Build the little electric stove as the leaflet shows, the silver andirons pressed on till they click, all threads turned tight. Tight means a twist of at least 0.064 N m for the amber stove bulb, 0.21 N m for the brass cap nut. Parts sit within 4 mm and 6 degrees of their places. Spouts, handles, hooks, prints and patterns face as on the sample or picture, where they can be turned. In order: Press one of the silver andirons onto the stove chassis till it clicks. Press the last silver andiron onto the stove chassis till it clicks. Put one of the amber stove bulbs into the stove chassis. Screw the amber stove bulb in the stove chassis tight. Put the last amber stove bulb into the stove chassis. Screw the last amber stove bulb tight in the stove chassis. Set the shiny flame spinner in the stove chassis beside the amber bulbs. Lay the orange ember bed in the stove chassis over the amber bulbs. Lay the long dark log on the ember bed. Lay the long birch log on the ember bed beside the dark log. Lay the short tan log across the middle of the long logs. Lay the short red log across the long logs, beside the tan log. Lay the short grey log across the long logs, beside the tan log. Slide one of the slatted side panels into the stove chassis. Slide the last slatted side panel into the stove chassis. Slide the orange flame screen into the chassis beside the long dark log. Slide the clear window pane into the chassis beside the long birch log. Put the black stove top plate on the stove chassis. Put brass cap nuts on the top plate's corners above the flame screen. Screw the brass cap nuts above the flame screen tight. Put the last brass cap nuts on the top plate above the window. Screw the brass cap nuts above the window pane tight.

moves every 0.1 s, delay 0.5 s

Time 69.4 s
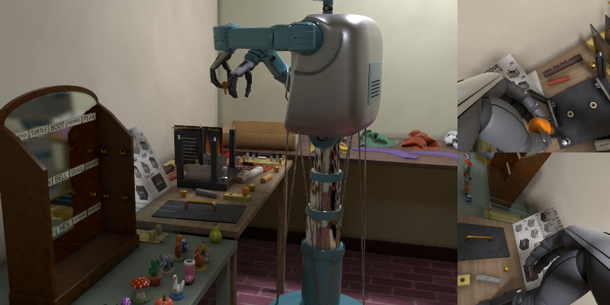C513 R511562777500600499414500449040t515520625i523574626m506574625e571551837 L494554809531595501595469502019t515470624i524437625m507436625e496505736

R500522500e497523501 L500522500e498527502
R500522500500500499500e497523501 L500523500e497528502
R500522500e497523501 L500522500e497528502
R500521500e497523502 L500521500e497527502
R500521500e497523502 L500522500e497527502
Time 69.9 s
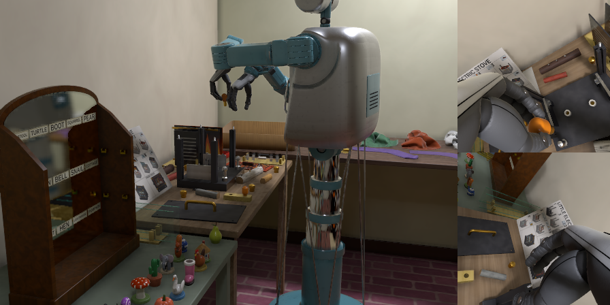C513 R511575777500600499414500449040t515520625i523574626m506574625e571563837 L494568809531595501595469502019t515470624i524437625m507436625e495521737

R500521500e497523502 L500521500e497526502
R500522500e498524502 L500522500e497527502
R500522500e497523501 L500522500e497527502
R500521500e497523502 L500522500499500499500e497526503
R499520500e496522502 L500520500e496526503
